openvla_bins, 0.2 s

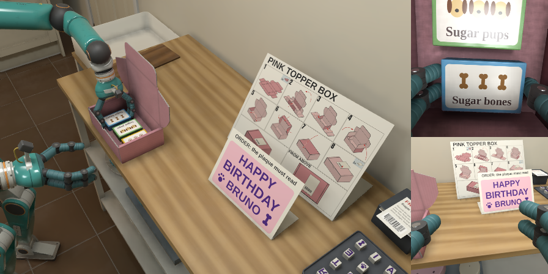R -282 53 921, 88 -17 45, 46 58 -67, 84, tips 0 -51 146, 12 50 147, -12 50 147. L -298 -66 1349, 12 82 56, -82 40 -41, 82, tips 0 53 145, 12 -46 147, -12 -46 147. Base. Camera 912, 0 -72 -69

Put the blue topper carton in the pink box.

141 129 137 103 83 128 141 128 129 128 128 122 128 128 123 128 128 128 128 128 128 128 174 128 130 128 128 125 128 128 125 128 128 128 128
